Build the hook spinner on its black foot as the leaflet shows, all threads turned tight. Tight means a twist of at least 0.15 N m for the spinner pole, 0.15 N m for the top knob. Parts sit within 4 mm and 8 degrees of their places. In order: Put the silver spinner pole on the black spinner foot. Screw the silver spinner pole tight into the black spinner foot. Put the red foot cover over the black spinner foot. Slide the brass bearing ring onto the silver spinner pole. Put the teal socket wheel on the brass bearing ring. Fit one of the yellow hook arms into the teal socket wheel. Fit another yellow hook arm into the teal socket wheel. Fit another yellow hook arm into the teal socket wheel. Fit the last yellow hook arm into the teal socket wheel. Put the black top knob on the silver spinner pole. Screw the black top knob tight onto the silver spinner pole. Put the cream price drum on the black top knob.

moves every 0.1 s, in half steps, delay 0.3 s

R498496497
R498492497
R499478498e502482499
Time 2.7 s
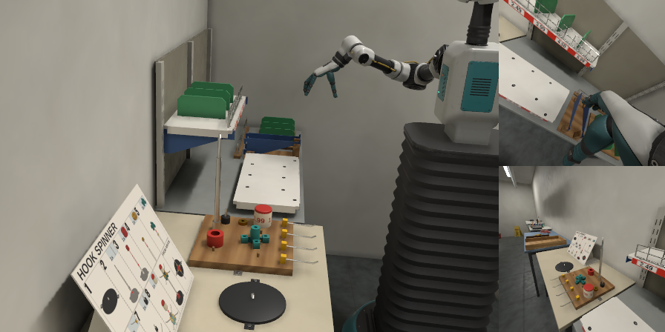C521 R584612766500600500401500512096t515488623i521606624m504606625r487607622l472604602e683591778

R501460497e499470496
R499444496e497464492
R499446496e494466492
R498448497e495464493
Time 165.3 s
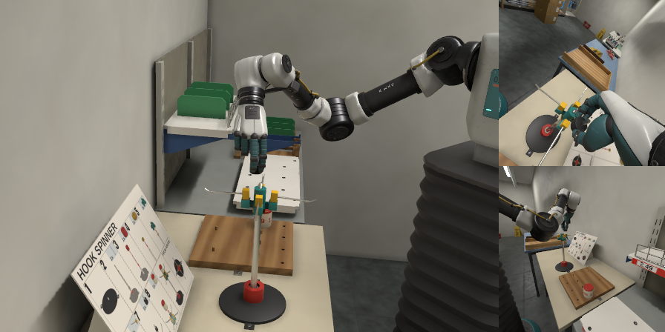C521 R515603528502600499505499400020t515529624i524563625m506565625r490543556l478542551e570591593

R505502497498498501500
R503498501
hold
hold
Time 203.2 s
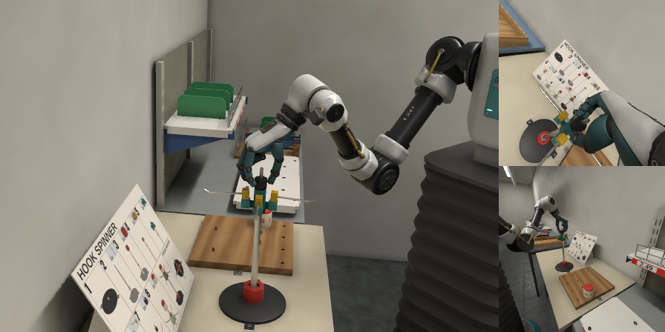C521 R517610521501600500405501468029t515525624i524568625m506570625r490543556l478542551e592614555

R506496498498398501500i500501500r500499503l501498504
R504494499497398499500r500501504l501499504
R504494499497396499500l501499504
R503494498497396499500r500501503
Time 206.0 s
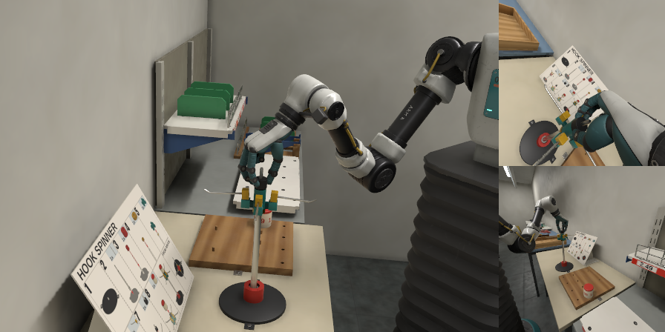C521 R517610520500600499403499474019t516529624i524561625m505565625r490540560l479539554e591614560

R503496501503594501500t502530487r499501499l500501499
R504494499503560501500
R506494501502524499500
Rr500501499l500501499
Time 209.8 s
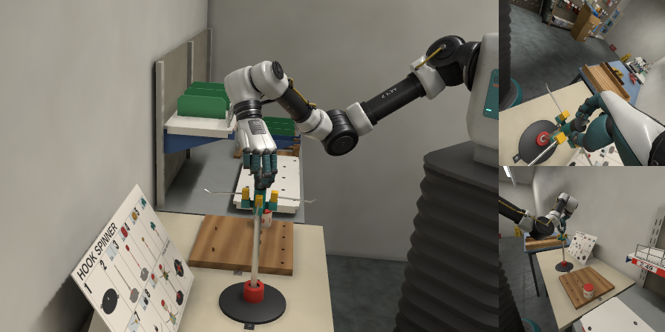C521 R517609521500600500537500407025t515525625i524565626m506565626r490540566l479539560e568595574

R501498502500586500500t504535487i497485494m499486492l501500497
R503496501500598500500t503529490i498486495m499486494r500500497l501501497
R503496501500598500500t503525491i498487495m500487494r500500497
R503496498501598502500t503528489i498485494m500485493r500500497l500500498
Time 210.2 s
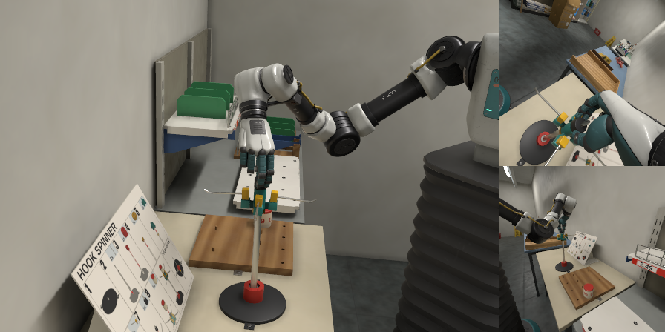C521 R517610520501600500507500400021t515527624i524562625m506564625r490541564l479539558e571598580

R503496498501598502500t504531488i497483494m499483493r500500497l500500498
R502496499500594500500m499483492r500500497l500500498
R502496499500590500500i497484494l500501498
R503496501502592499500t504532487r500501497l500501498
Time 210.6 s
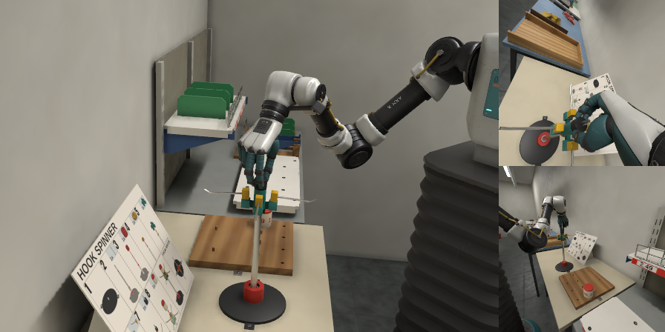C521 R518610520500600500438500421020t514528624i524562625m507564625r490540561l479540555e580607581

R503496501504594499500l500501498
R503496501504598499500
R503496501502600499500r499501499l500501499
R503496501502602499500
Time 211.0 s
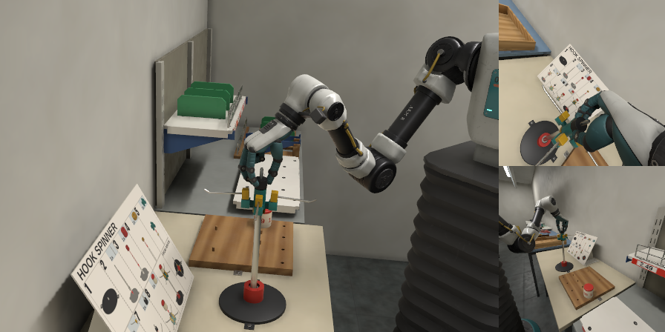C521 R517610520500600498402500478020t514528624i524562625m507564625r490541558l479541553e591614559

R503496501503590501500t504531488r499501499l500501499
R504496499503552501500t504528490i497486495m499485494r500501499
Rt504525491i498488495m499487494
Rt503522493i498489496m499488495
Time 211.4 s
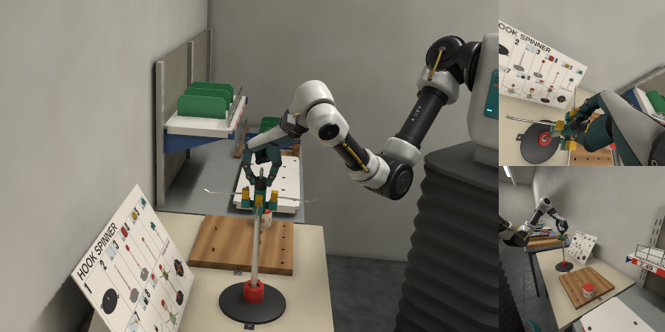C521 R517610520500600499413500549020t514528624i524562625m507564625r490542556l478542551e595611539

R506496501500500500500t503525491i498487495m499487494r500501500
Rt503528489i497486495m499485493
Rt502519494i498490497m499490496
R504496499500494500500t500504499i500498499m500497499r500499500
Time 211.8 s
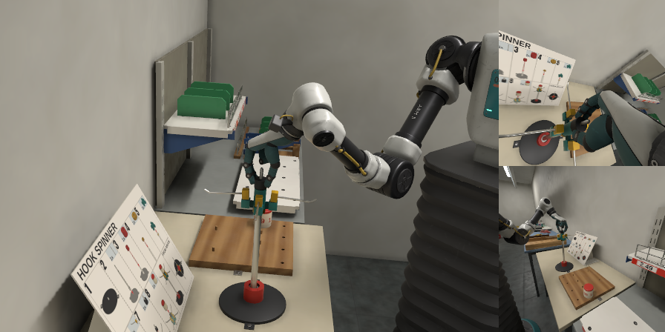C521 R517610520499600500421500561020t515528624i524562625m507564625r490543556l478542551e595608535

R504496499500480500500t500498500i500501500m500501500
R503496501499444498500t500496500i500503500m500503500
R503496501499412498500t500495500i500505500m500505500r500500501l500500501
R503496501500398500500t499496500i500506500m500505500r500499504l500498504
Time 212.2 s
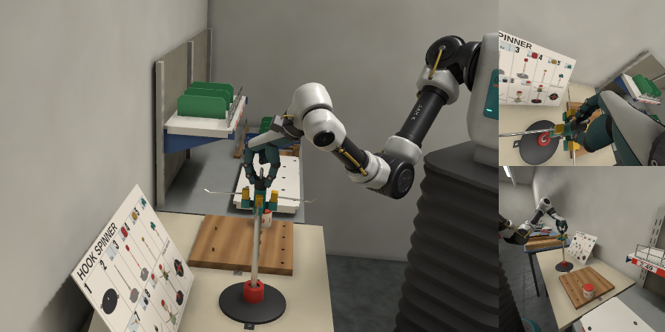C521 R517610520499600500419500559022t515527624i524564625m506565625r490543556l478542551e595608535

R503496501501396502500t500499500m500503500r500499503l500499503
R504496499499400503500i499501500r500499506l500499504
R503496498498406501500m500499500
R503496498499408498500t500501500r500500504l501498504
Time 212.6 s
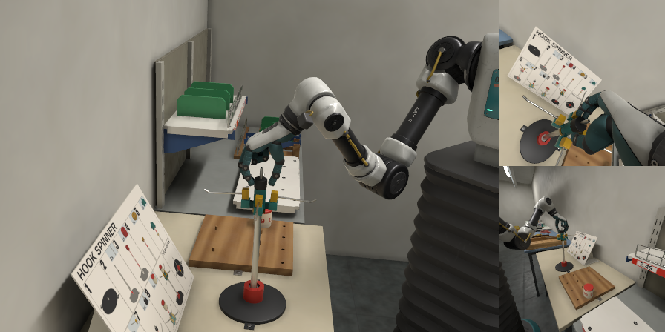C521 R517610521501600500400501499032t515522624i524569625m506570626r490541558l478541553e595613546

R504496499499408498500r500500502
R504496499499406498500r500500502l501499503
R503496501499404498500r500500502
R502496499497402499500
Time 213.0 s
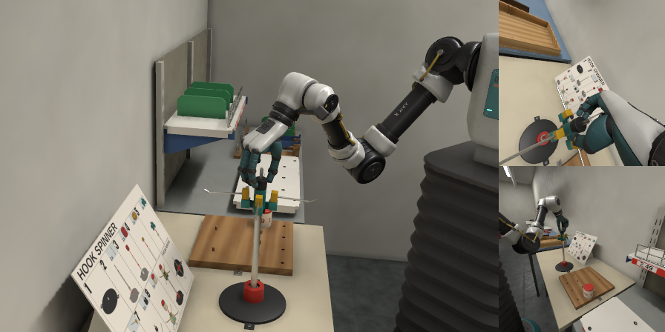C521 R517610521500600501424501435031t515523624i524570625m506570625r490541563l478539557e586612569

R502496499497402499500r500499501
R500496500499402498500
R500494500499410498500
R502494496497444499500
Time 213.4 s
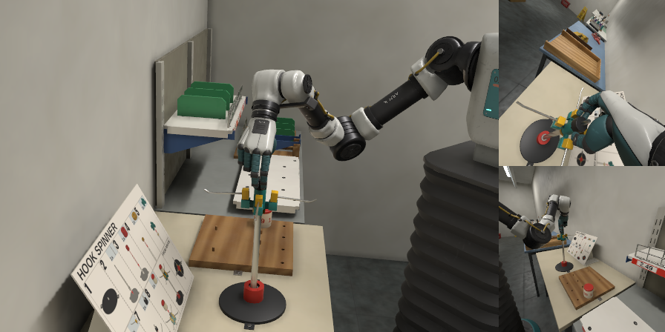C521 R518610521500600501487501401031t515524624i523570625m506570625r490541566l479539559e576602584

R503496498
R504496502500498500500
R504496502
Rt500504500i500495500m500495500
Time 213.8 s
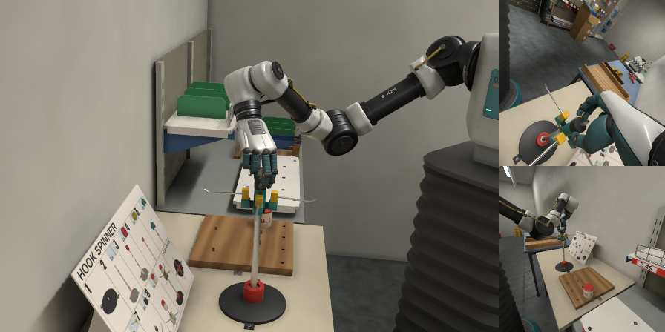C521 R517610520501600500538499407031t515524624i523570625m506570625r490540566l479539559e568595575

R502498499501502502500
R503496501501506502500t500504500i500495500m500494500
R504496499501512502500t500499500i500495500m500499500
R504496499500524500500t500501500i500499500m500498499
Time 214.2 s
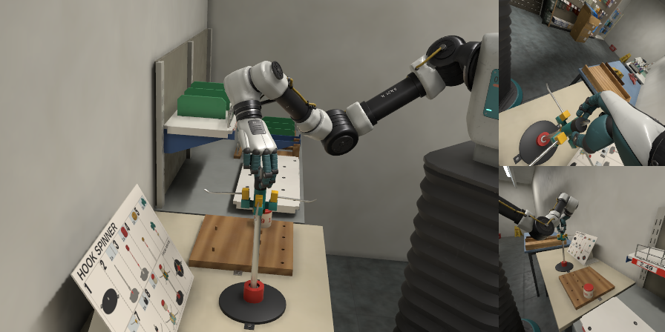C521 R518610521501600500538500407027t515525624i524567625m506567626r490540566l479539559e568595575

R504496502500554500500t501514496i499494498m500493497r500501499l500500499
R502496503500582500500t502527491i498490496m499488494r500500497l500500497
R503496501500596500500t502524492m499488495l501500497
R502496499501600502500t503524492i498488496m499486494r500500497
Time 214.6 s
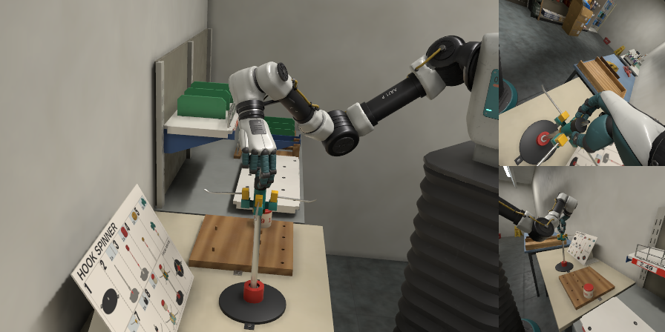C521 R518610521500600500524500403024t515525624i524564626m506565626r490540566l479539559e569596577

R502496499501600502500t503526490i498486495m499484493r500500497l501501498
R502496499500598500500t503530488i498484494m499482492r500500497l500500498
R500496500500592500500r500500497l500500498
R501494502503584501500t502526491i498487496m500485494r500500497l500500498
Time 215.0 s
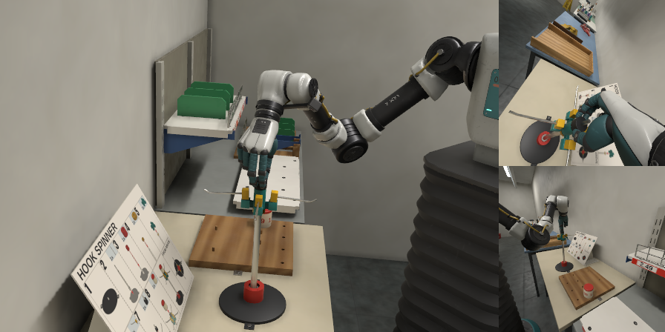C521 R518610521500600500455500411020t516529624i523563625m506565625r490540563l479539556e578604584

R504494502503564501500t501520493i499490497m501488495l500501498
R504494502503542501500r500501498l500501498
R502496503503532501500t502522492i498489496m500487495
R502496503503530501500t502525491i498487496m499485494r499501498l500501499
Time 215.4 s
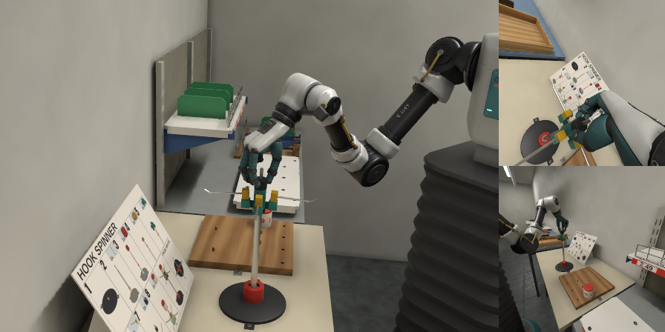C521 R518610520501600499410500456020t516529624i523563625m505565625r491540559l479540553e588613567

R504494502503530501500t502528489i497486495m499483493r499501499l500501499
R504496502502538499500t502530488i497485494
R502496503500562500500r500502499l500501499
R502496503502582499500t502529488
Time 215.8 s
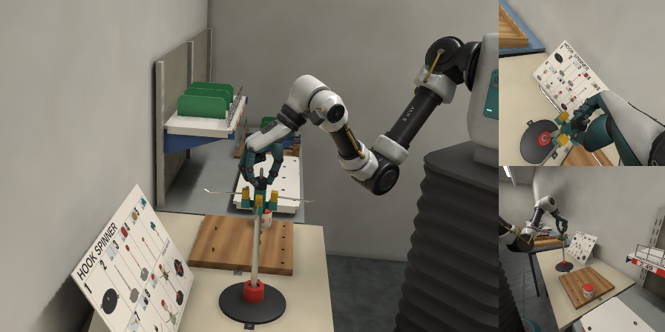C521 R518610520501600499402500480020t516529624i524563625m506565625r490541557l479541552e592614556

R504494502503570501500
R504494502503548501500
R503494505500536500500
R505494504500534500500
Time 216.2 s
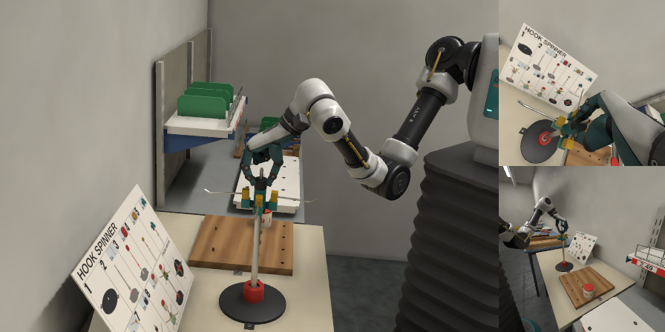C521 R517610520501600499403501526020t516529624i523563625m507565625r490543556l478542551e596613543

R505494504502534499500
R504494502502530499500
R504494502500518500500
hold
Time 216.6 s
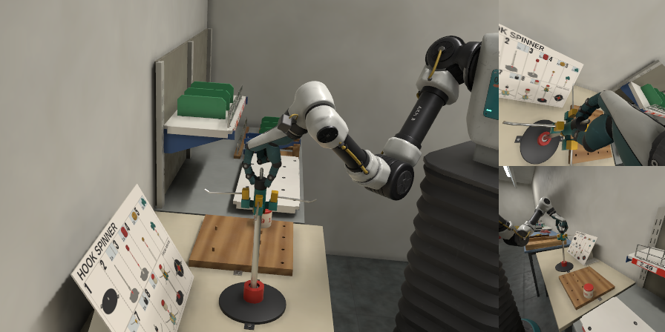C521 R517610520500600499414500552020t517529624i523563625m507565625r490543556l478542551e596610537

hold
R504496499500500500500
Rt500529488
hold
hold
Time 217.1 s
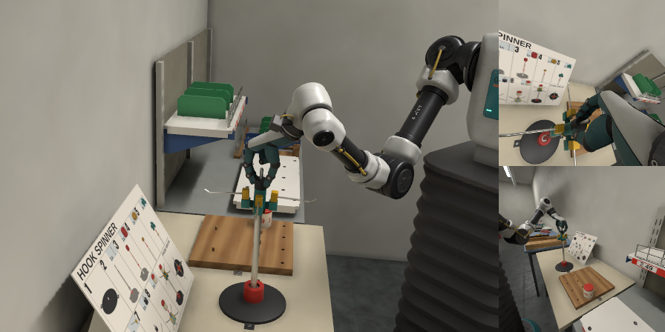C521 R517610520500600499421500561020t517529624i523563625m507565625r490543556l478542551e595608535

R504496502500494500500t500524491i499488496m499486494
R505494504501484497500t500509498i500495499m500495498
R505496504501450497500t500499500i500501500m500501500
R502496503500416500500t500497500i499503500m500503500
